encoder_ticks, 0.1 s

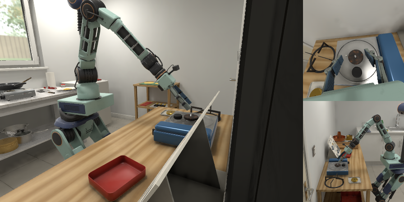R joints 34 27 38 119 -114 10 -80, 635 4 146, 68 7 -73, 10 -100 0, 83. Torso joints 327. Base. Camera 753 -789 354, -35 91 -24, 93 36 -2
2438,2358,2483,3397,750,2157,1134,83,327,0,0,2048

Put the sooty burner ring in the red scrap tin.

2456,2409,2514,3385,696,2195,1160,83,327,0,0,2048
